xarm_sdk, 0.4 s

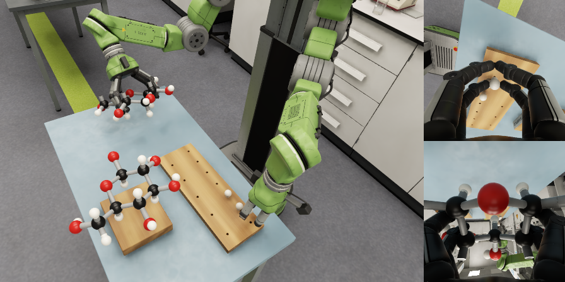R 475 -96 106, -5 73 -68, -100 -4 3, 92, tips 16 -58 146, 18 50 145, -18 51 145, -18 -51 145. L 426 381 71, 3 -10 -99, 97 26 0, 0, tips 18 8 145, 18 -7 144, -18 -15 146, -18 17 146. Base. Camera 781 573 716, -47 -50 -73, -78 62 8
right.set_servo_cartesian([475.0, -96.5, 106.4, 177.4, 47.2, -89.8])
right.set_gripper_position(621)
right.move_thumb(16.5, -57.8, 145.6)
right.move_index(18.4, 50.2, 145.3)
right.move_middle(-18.4, 51.0, 145.2)
right.move_ring(-18.4, -51.0, 145.3)
left.set_servo_cartesian([425.6, 380.7, 70.7, 179.7, 6.0, 105.0])
left.set_gripper_position(0)
left.move_thumb(18.3, 7.6, 144.7)
left.move_index(18.4, -7.4, 143.9)
left.move_middle(-18.4, -14.6, 146.4)
left.move_ring(-18.4, 16.6, 146.4)
base.move(0.0, 0.0, 0.0)

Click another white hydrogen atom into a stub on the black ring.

right.set_servo_cartesian([477.0, -103.4, 82.2, 180.0, 33.1, -78.3])
right.set_gripper_position(521)
right.move_thumb(18.2, -22.3, 144.5)
right.move_index(18.4, 2.7, 137.8)
right.move_middle(-18.4, 2.3, 137.3)
right.move_ring(-17.4, -2.3, 137.9)
left.set_servo_cartesian([438.6, 286.7, 114.1, 180.2, 6.3, 104.5])
left.move_thumb(18.3, 7.3, 143.9)
left.move_index(18.4, -7.1, 143.9)
left.move_middle(-18.4, -5.3, 142.7)
left.move_ring(-18.4, 8.3, 143.4)
base.move(-0.1, 0.0, 0.0)
